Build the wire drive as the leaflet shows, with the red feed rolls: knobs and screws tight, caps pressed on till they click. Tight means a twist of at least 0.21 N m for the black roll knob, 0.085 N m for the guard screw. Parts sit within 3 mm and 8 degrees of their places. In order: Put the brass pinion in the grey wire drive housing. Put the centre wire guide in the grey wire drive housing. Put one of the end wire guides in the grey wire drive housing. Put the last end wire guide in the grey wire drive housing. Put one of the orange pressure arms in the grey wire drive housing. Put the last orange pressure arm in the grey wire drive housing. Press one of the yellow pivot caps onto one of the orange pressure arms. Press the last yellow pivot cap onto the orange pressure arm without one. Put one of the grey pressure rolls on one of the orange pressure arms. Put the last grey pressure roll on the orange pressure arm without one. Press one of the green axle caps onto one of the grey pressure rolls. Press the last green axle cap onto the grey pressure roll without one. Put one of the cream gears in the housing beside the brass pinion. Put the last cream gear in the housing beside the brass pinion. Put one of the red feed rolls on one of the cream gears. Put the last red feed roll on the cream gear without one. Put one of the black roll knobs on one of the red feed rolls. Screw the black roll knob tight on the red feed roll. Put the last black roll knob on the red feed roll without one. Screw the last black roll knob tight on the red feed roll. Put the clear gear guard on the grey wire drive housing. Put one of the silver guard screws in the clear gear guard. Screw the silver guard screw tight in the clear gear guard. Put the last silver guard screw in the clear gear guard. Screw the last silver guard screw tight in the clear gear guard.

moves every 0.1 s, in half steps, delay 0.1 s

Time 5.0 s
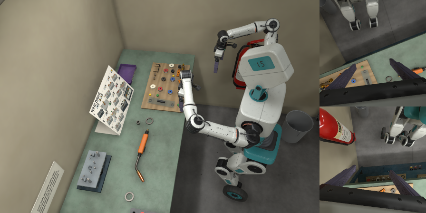C555 R578850579500600500460500408128e652774586 L515848496500600500460500408128e524793422

hold
B500500504
B500500513
B500500526
R499500498 L499500498 B500500538
B500500549
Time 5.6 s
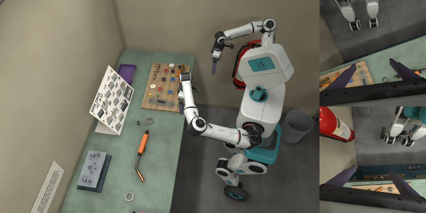C555 R569850574500600500467500406128e643774587 L513848487500600500467500406128e527793414

R499500498 L499500498 B500500558
R499500498 L501500497 B500500565
B500500570
B500500573
L500500500 B500500574
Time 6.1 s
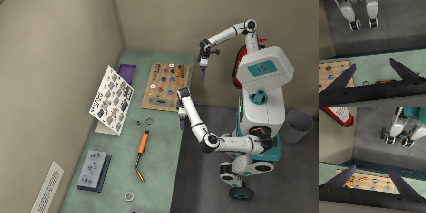C555 R540850552500600500495500400128e611774586 L511848452500600500495500400128e543793389

B500500572
B500500567
B500500561
B500500553
B500500543
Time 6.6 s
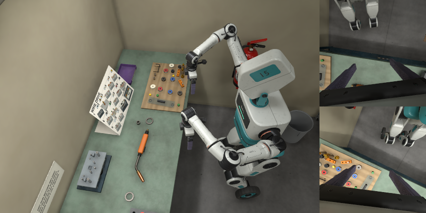C555 R523850529500600500517500401128e581774577 L517848426500600500517500401128e565793369

B500500531
R500500502 L500500502 B500500519
B501500507
R500500502 L498500502 B507500500
R500500502 L498500502 B518500499
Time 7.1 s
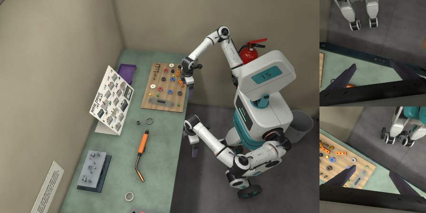C555 R518850522500600500524500403128e573774573 L519848419500600500524500403128e570793365

B531500501
B542500501
B550500501
B556500501
B560500501
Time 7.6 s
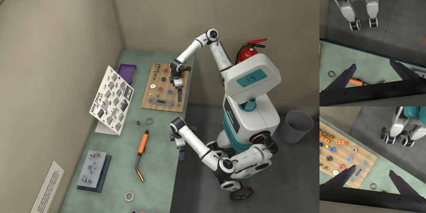C555 R495850517500600500524500403128e549774567 L495848413500600500524500403128e547793359

B563500501
B562500501
B559500501
B553500501
B546500501
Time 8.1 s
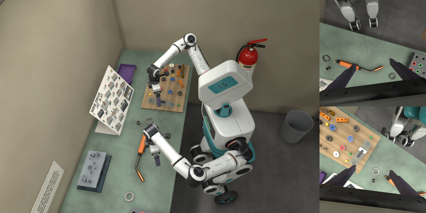C555 R462850508500600500524500403128e516774559 L462848404500600500524500403128e514793351

B536500501
B525500500
B514500500
B504500499
B499500495
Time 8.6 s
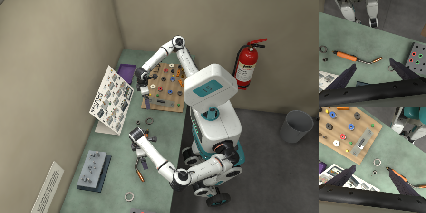C555 R450850505500600500524500403128e504774556 L450848401500600500524500403128e502793348

B499500489
B500500483
B501500476
B501500470
R500500502 L500500502 B501500465
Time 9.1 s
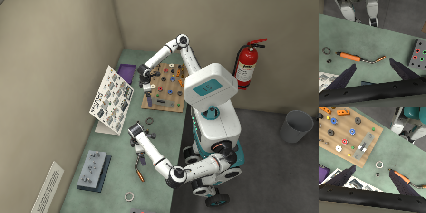C555 R455850513500600500517500401128e513774560 L448848410500600500517500401128e495793353

B500500460
B500500454
R502500502 B500500449
B500500444
B500500440
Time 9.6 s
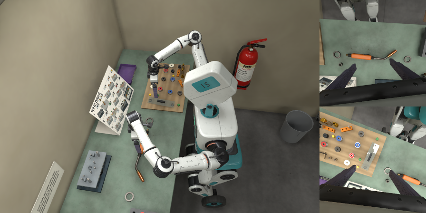C555 R471850535500600500496500400128e535774568 L442848435500600500496500400128e479793367

L501498502 B500500436
B500500432
B500500428
B500500426
B500500424
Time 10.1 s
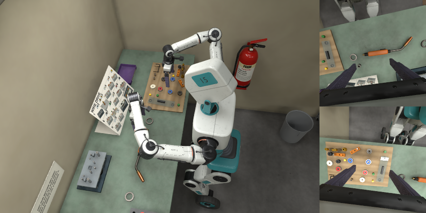C555 R496850555500600500471500404128e569774571 L443848465500600500471500404128e461793393

B500500421
B500500419
B500500419
B500500418
B500500418
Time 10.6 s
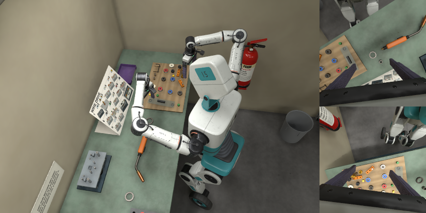C555 R533850570500600500443500418128e607774563 L455848501500600500443500418128e449793428

B500500418
B500500419
L500500500 B500500420
B500500421
B500500423
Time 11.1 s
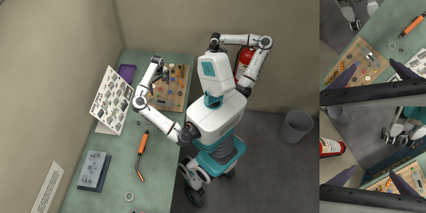C555 R573850573500600500420500440128e641774543 L477848532500600500420500440128e449793464

B500500426
B500500429
B500500432
B500500436
B500500441
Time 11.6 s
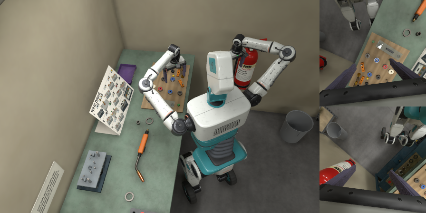C555 R610850565500600500406500466128e665774518 L506848554500600500406500466128e458793494

B500500445
B500500449
B500500454
L498500500 B500500460
R498500500 B500500466
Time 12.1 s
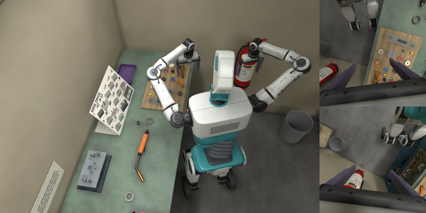C555 R629850556500600500402500482128e676774498 L525848562500600500402500482128e469793513

B500500471
B500500477
B500500483
R498500502 L498500500 B500500489
B500500495
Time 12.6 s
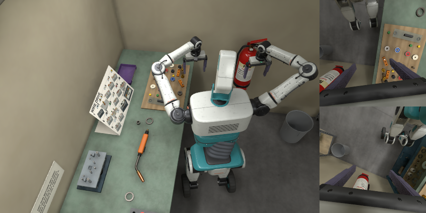C555 R637850550500600500400500490128e680774489 L534848564500600500400500490128e474793521

hold
hold
hold
L504500499500498498500
L510502498499496494500
L515504495498494490500
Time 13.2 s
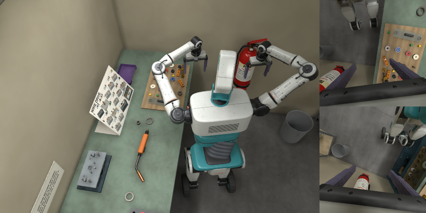C555 R637850550500600500400500490128e680774489 L535848564501600500401501489128e474793521

L523506494495492487500
L531506490492490481500e489506498
L537506489491486475500e483508495
L542500488490482471500e481512496
L551496488488478468500e479518496
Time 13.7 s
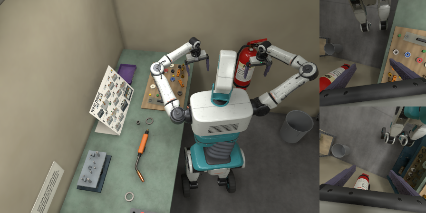C555 R637850550500600500400500490128e680774489 L543849562519598495404518478128e471796520

L557490487485474464500e479518496
L559484487480470461500e474518493
L559474489476466458500e474518493
L558464495471462455500e470526491
L557454501466460451500e470532491
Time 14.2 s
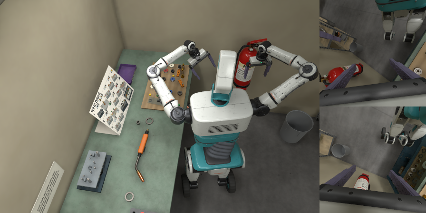C555 R637850550500600500400500490128e680774489 L559844559555583489427542447128e464801518

L552440508462456450500e467526486
L544428518456452449500e466528484
L530420531451450446500e464532482
L513416546444448443500e464534480
L496416562438446443500e463534477
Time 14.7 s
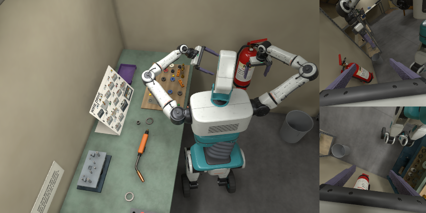C555 R637850550500600500400500490128e680774489 L571825564591542498482534407128e455809514

L474418576433444439500e465534476
L452424589429444438500e462534471
L428438601424444435500e463532468
L407456609422446433500e470528471
L393478612422448433500e475532474
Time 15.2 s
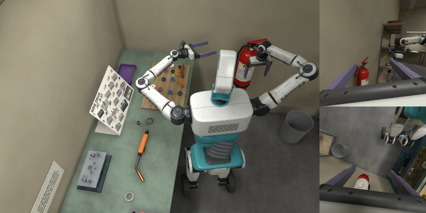C555 R637850550500600500400500490128e680774489 L555804592590493543535451420128e445817506

L392496604425450435500e480528479
L403514590432454442500
L424526573440462452500
L450532558448472461500e508510509
L478530543454480470500e516512517
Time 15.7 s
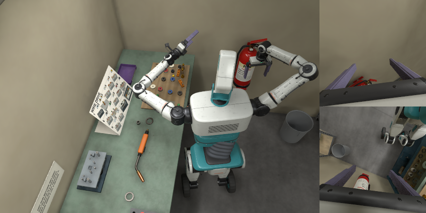C555 R637850550500600500400500490128e680774489 L532807614563492578518405476128e443821504

L506530529457488478500e521506523
L532528516460496481500e528502529
L548526507462502485500e533500532
L560526497463508487500e532498530
L569526487459512487500e537496532
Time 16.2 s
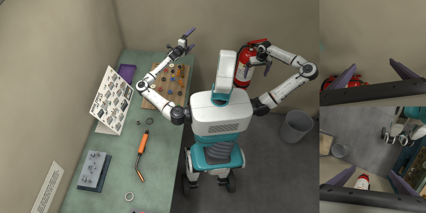C555 R637850550500600500400500490128e680774489 L540817619560515579498402520128e450822511

L575530480450512485500e544490536
L573546476433510482500e550486539
L555568481415498482500
L521576492409478483500
L486576501414462488500
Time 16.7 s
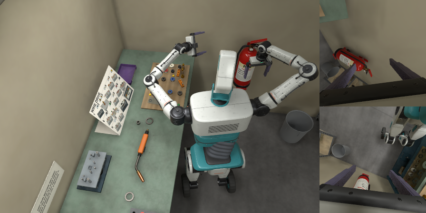C555 R637850550500600500400500490128e680774489 L556830614567547558485432572128e465818521

L462566503424454494500
L452558503433448499500
L445550502441444501500e535484514
L443542499447444502500
L444536492452444503500
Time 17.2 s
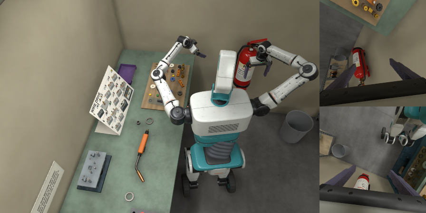C555 R637850550500600500400500490128e680774489 L544846615546578542442490581128e475812526

L445528488456442504500
L446520484460442506500
L450516481463446507500
L453510478467448508500
L457506476471448508500
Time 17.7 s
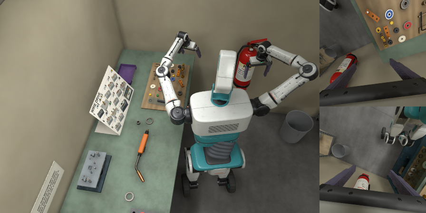C555 R637850550500600500400500490128e680774489 L529853611523594526408512538128e483807527

L461502475475452507500
L465502474477456508500
L469498475479458508500
L471494477483462507500
L475494478485468509500
